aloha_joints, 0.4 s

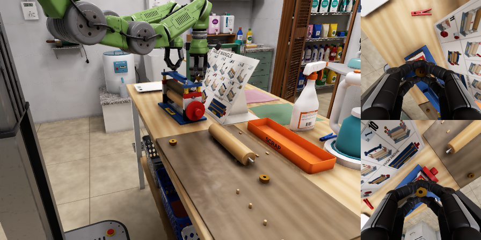R joints -23 28 34 49 58 -145 -148, 585 15 201, 0 0 -100, -66 -75 0, 0, tips 19 -3 145, 18 3 145, -18 2 145, -18 -4 145. L joints 8 6 75 24 133 131 -86, 573 264 196, 0 -1 -100, 86 -51 1, 0, tips 19 4 145, 18 -3 145, -18 -5 146, -18 7 146. Torso joints 843. Base. Camera 140 -877 443, 34 85 -40, 92 -38 -1
[0.138, 0.102, 1.304, 0.411, 2.320, 2.286, -1.501, 0.00, 0.019, 0.004, 0.145, 0.018, -0.003, 0.145, -0.018, -0.005, 0.146, -0.018, 0.007, 0.146, -0.398, 0.496, 0.594, 0.859, 1.010, -2.531, -2.584, 0.00, 0.019, -0.003, 0.145, 0.018, 0.003, 0.145, -0.018, 0.002, 0.145, -0.018, -0.004, 0.145, 0.843, 0.000, 0.000, 0.000]

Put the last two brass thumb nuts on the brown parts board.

[0.138, 0.120, 1.176, 0.582, 2.246, 2.392, -0.728, 0.00, 0.019, -0.003, 0.142, 0.018, 0.007, 0.139, -0.018, 0.009, 0.139, -0.018, -0.008, 0.139, -0.399, 0.497, 0.593, 0.858, 1.010, -2.530, -2.583, 0.00, 0.018, 0.002, 0.143, 0.018, -0.004, 0.141, -0.018, -0.005, 0.141, -0.018, 0.004, 0.142, 0.843, 0.000, 0.000, 0.000]
